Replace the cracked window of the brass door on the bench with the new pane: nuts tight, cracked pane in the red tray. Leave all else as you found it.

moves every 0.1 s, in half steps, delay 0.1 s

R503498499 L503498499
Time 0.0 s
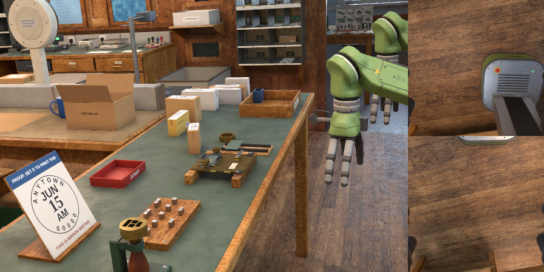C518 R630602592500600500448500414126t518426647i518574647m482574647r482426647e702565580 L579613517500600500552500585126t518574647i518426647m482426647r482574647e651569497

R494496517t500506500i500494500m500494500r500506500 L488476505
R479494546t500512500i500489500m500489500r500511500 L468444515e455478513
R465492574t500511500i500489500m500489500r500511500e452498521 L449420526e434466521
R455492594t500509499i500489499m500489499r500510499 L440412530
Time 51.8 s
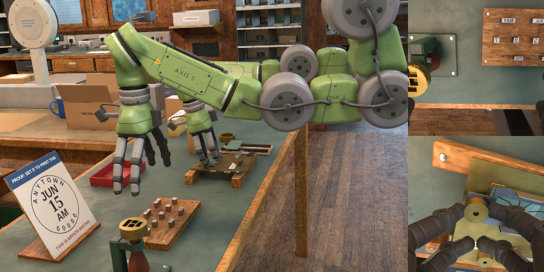C518 R497619568522598501496500600019t519483647i518518647m482508644r482490644e559554556 L463589471500600500534500594126t518574647i518426647m482426647r482574647e535554461

Ri500486495m500496498
hold
Rt500506498i500490497m500499500
R502498501500504500500t500502499i500497499m500501500r500499500
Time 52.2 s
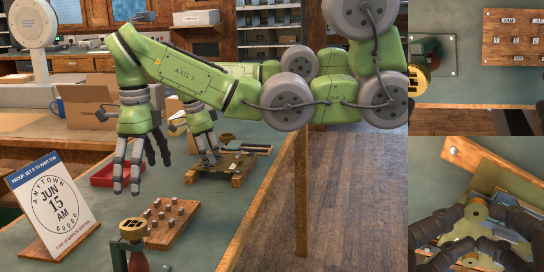C518 R497619569522598504483500599019t519483646i518518647m482507643r482492643e560554556 L463589471500600500534500594126t518574647i518426647m482426647r482574647e535554461

R503498499500514500500t500499500i500501500m500502501
R503500495499554502500t500499500i500502500m500503501r500497501
R503500490499596502500t500498500i500502500m500503501r500497501
R499500488500616500500t500498500i500503500m500504500r500496500
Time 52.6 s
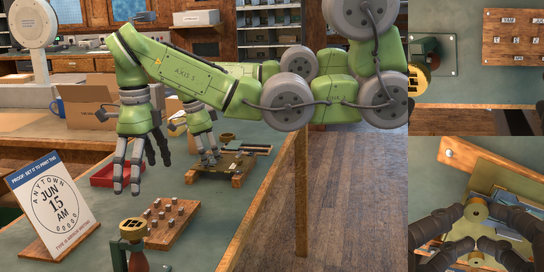C518 R497619568522598500501500600022t519482647i518519647m482508644r482491643e559555556 L463589471500600500534500594126t518574647i518426647m482426647r482574647e535554461

R495498488500622500500t500496500i500504500m500504500r500496500
R492498489500622500500i500502500
R494500490500622500500t500499500m500507502r500494502
R492500494499620502500i500499500m500508502r500494502
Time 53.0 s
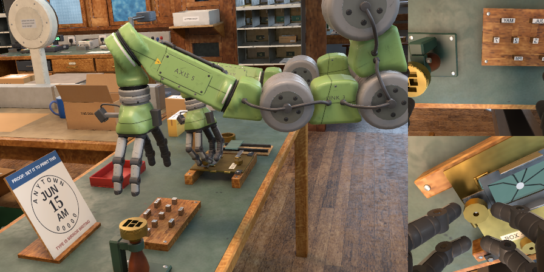C518 R495619565514598483577500564029t519478647i518523647m482512644r482486644e562563559 L463589471500600500534500594126t518574647i518426647m482426647r482574647e535554461

R490498497499622502500m500507502r500494502
R489498499498622499500t499500500m500505501r500496501
R487500503498622499500m500503501r500497501
R488500505500622500500
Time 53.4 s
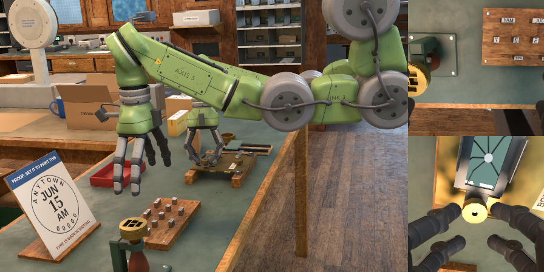C518 R492619564493597479596500471028t519478647i518522647m482520646r482480646e569576558 L463589471500600500534500594126t518574647i518426647m482426647r482574647e535554461

R489498508500622500500
R493498510500624500500
R496498512500622500500
R500498513499622502500
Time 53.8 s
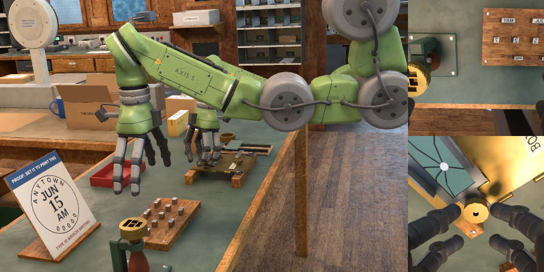C518 R489619567479598492537500407028t518478647i518522647m482521647r482479647e574582556 L463589471500600500534500594126t518574647i518426647m482426647r482574647e535554461

R502498514499622502500
R504500515500622500500
R506498514500622500500
R511500510500622500500
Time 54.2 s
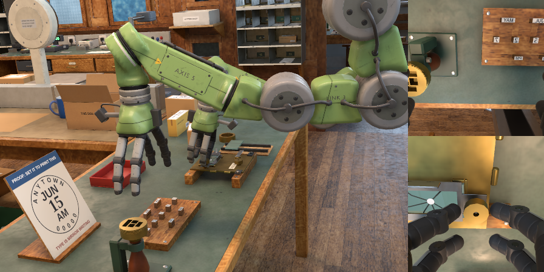C518 R489619570480597511452500412028t518478647i518522647m482521647r482479647e573584554 L463589471500600500534500594126t518574647i518426647m482426647r482574647e535554461

R512500508500622500500
R514498507500622500500
R516498504500622500500
R516498499499622502500
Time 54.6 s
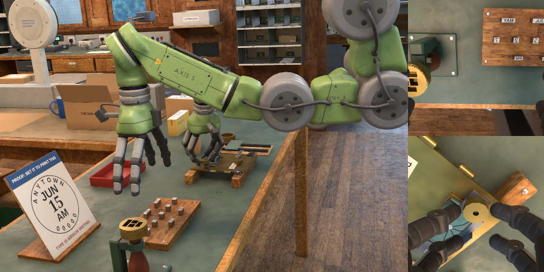C518 R492619572496597522402500482028t518478647i518522647m482521647r482479647e567582553 L463589471500600500534500594126t518574647i518426647m482426647r482574647e535554461

R515500496499622502500
R516500495500620500500
R513498493500612500500
R509498496500572500500
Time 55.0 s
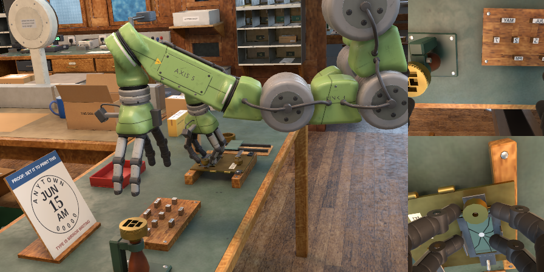C518 R495619571514597517424499565028t518478647i518522647m482521647r482479647e560576554 L463589471500600500534500594126t518574647i518426647m482426647r482574647e535554461

hold
hold
R503498499
Rt500503500i500497500m500497500r500503500
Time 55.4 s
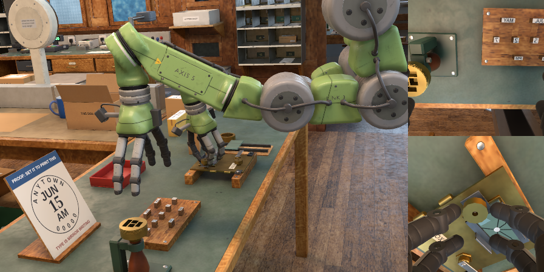C518 R496619571518597514439500580028t518478647i518522647m482521647r482479647e560574554 L463589471500600500534500594126t518574647i518426647m482426647r482574647e535554461

R503498499498498499500t500505500i500494500m500495500r500505500
R502498501498486499500t500505500
R497498505499446502500t500503499i500496499m500497499r500503499
R494498508499404502500t500508496i500486494m500488495r500512495
R492498507500384500500t500516493i500477489m500479490r500521490
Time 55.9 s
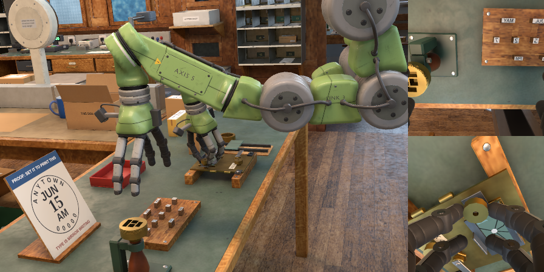C518 R495619572513598517421500561020t518482647i518518647m482516646r482484646e563576553 L463589471500600500534500594126t518574647i518426647m482426647r482574647e535554461

R489498504500378500500t500518492i500474487m500477489r500523489
R488498501500378500500t500519492i500473487
R490498497499378502500t500518492i500474488m500487494r500513494
R489498495499380502500t500517492i500475488m500488494r500512494
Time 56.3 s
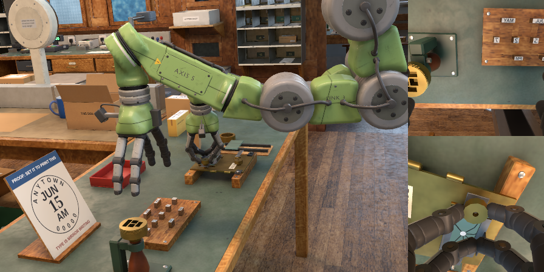C518 R492619572495598521403500477017t518484646i518517646m482505641r482495641e570580553 L463589471500600500534500594126t518574647i518426647m482426647r482574647e535554461

R491498491499378502500t500515493i500476489m500489495r500511495
R492496489500378500500t500514494i500478490m500491496r500509496
R496498487502378501500i500479491
R498498486499378502500m500492496r500508496
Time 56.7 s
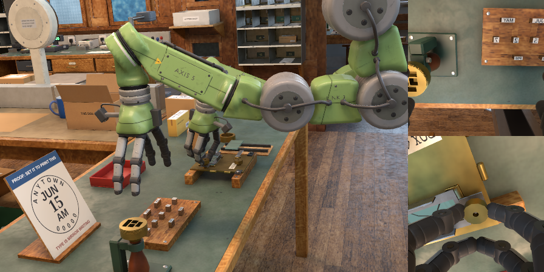C518 R489619570480598509456500410017t518483646i518517646m482506642r482494642e575580554 L463589471500600500534500594126t518574647i518426647m482426647r482574647e535554461

R503496486499378502500t500514494
R504498487500378500500i500480491
R507498486500378500500
R511498487500378500500
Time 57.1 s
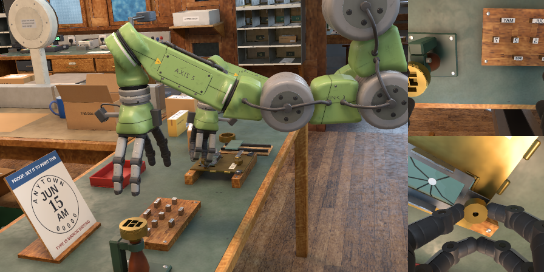C518 R489619567480597490542499409018t518483646i518517646m482506642r482494642e574577556 L463589471500600500534500594126t518574647i518426647m482426647r482574647e535554461

R513498491499378502500
R515496492499380502500
R516498495502378501500
R517498497502378501500
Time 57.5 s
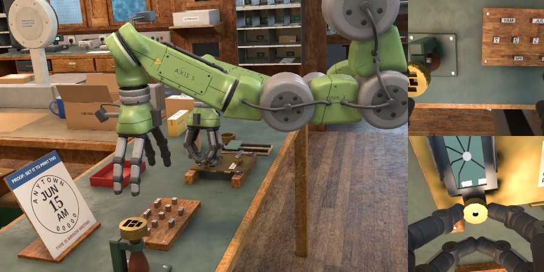C518 R491619565492597478593500464018t518483646i518517646m482506642r482494642e570573558 L463589471500600500534500594126t518574647i518426647m482426647r482574647e535554461

R517496502500376500500
R516498504500378500500
R514498507499378502500
R513496511499378502500
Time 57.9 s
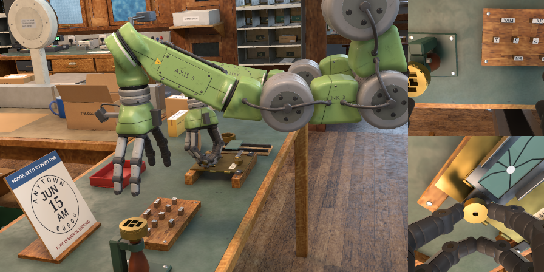C518 R495619565511597480587500550018t519483646i518517646m482506642r482494642e563563559 L463589471500600500534500594126t518574647i518426647m482426647r482574647e535554461

R510498512502378501500
R507498513502378501500
R504496513500384500500e496484487
R503496508500426500500
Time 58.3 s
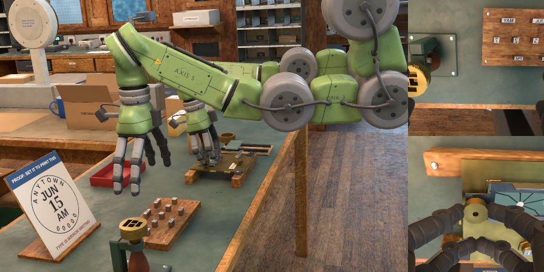C518 R497619568522597499506500600018t519483646i518517646m482506642r482494642e559554556 L463589471500600500534500594126t518574647i518426647m482426647r482574647e535554461

hold
R502498501499496502500
hold
hold
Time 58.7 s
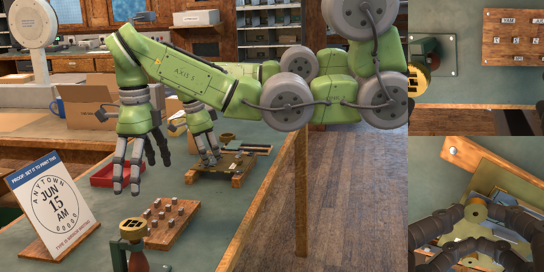C518 R497619569522598503483500599018t519483646i518517646m482506642r482494642e560554556 L463589471500600500534500594126t518574647i518426647m482426647r482574647e535554461

R503498499500504500500t500511496i501484494m500494497r500506497
R504498497500514500500t500504499i500494498m500498499r500502499
R504498493500554500500t500499500i500501500m500501500r500499500
R502498487500596500500t500499500i500501500m500501500r500499500
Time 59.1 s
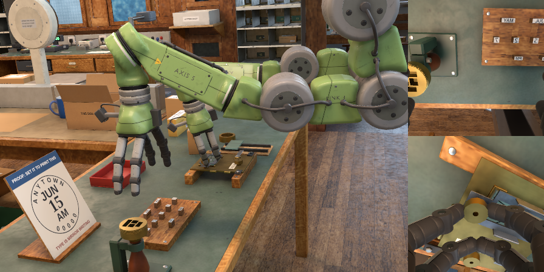C518 R497619569522598501492500600019t518483646i518518646m482506642r482494642e559555556 L463589471500600500534500594126t518574647i518426647m482426647r482574647e535554461

R500498487500618500500t500498500i500501500m500502500r500498500
R497498487500622500500t500498500i500502500m500502500r500498500
R495500488500622500500t500497499m500502500r500498500
R491500491500622500500t500499499m500502500r500498500
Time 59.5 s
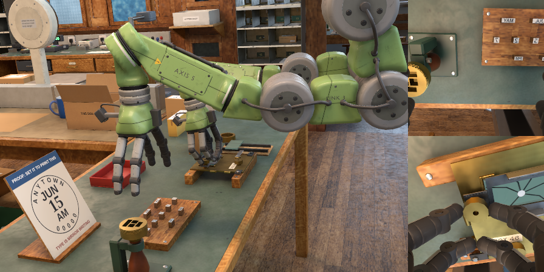C518 R496618566517598486561500579024t518480646i518520647m482508642r482492642e561561558 L463589471500600500534500594126t518574647i518426647m482426647r482574647e535554461

R489500495498622499500t500499500m500508502r500492502
R487498498500622500500i500501500m500510503r500490503
R488500501500622500500m500510503r500490503
R490500502500622500500m500506503r500493503
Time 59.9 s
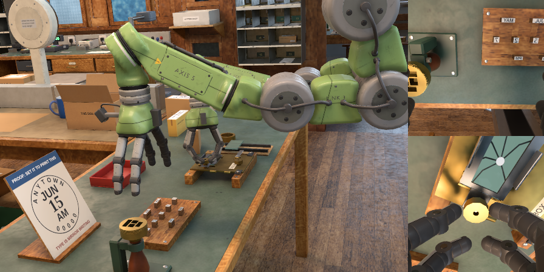C518 R492618564498597478600500492027t518479646i518521646m482516644r482484644e568574559 L463589471500600500534500594126t518574647i518426647m482426647r482574647e535554461

R490498506500622500500m500504502
R491498509500622500500r500498501
R493498510500622500500
R495498511500622500500
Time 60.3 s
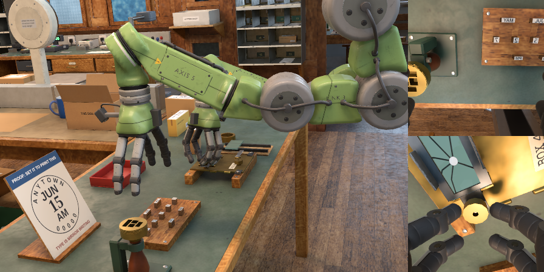C518 R489618566482597487557500418027t518479646i518522647m482521647r482479647e573581556 L463589471500600500534500594126t518574647i518426647m482426647r482574647e535554461

R497498514500622500500
R502498514500622500500
R504500513500622500500
R507500513500622500500
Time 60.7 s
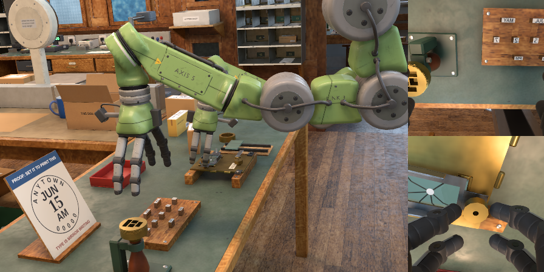C518 R489618569479598506473500404027t518479646i518522647m482521647r482478647e573584554 L463589471500600500534500594126t518574647i518426647m482426647r482574647e535554461

R510498512500624500500
R513498509500622500500
R514498507500622500500
R516498504500622500500
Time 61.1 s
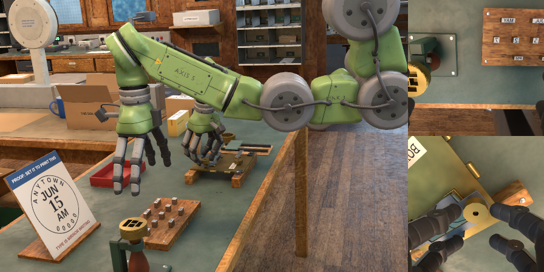C518 R491618572491598520408500461027t518479646i518522647m482522647r482478647e568583553 L463589471500600500534500594126t518574647i518426647m482426647r482574647e535554461

R515500501500622500500
R515500496500620500500
R516498495500622500500
R514498494500614500500
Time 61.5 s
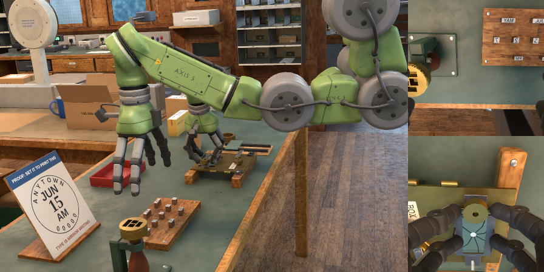C518 R494619572510598519412500547027t518479646i518522647m482522647r482478647e561578554 L463589471500600500534500594126t518574647i518426647m482426647r482574647e535554461

R511498496500572500500
hold
R503498499
R503498499500500500500
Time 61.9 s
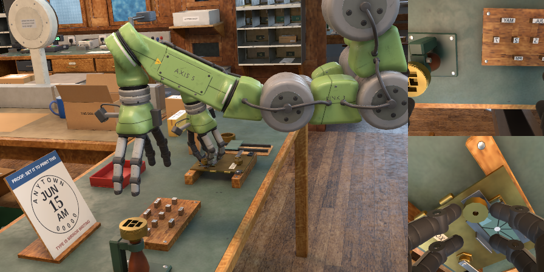C518 R496618571518598513440500580027t518479646i518522647m482522647r482478647e560574554 L463589471500600500534500594126t518574647i518426647m482426647r482574647e535554461

hold
hold
R502500501500496500500t500501501i500497500m500497500r500503500
R499500502500484500500t500504501i500495500m500495500r500505500
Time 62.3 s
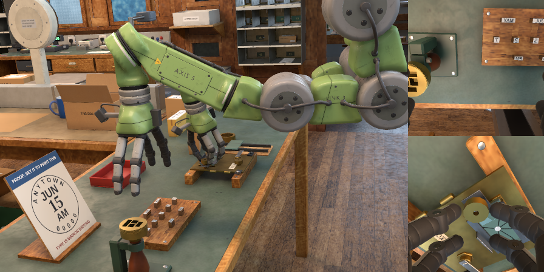C518 R496618571518598513440500580027t518479646i518522647m482522647r482478647e560574554 L463589471500600500534500594126t518574647i518426647m482426647r482574647e535554461

R497500505500446500500m500495500r500505500
R492500507500404500500t500501500i500499500m500498500r500501500
R490500506499382502500t500507497i500490496m500490496r500509496e531514491
R489498504499378502500t500515493i500479491m500480491r500519491e537510494
